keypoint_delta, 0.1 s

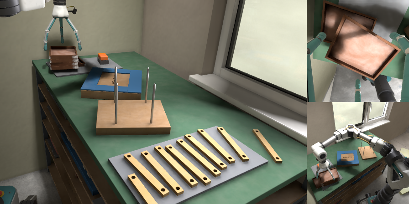R -440 372 1339, 0 100 0, 32 0 -95, 175, tips 0 -94 200, 81 47 199, -81 47 199. Base. Camera 1290, 4 44 90, 100 -8 0

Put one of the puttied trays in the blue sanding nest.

R500520500501500501500501501t500501500i500500500m500500500 B500500500
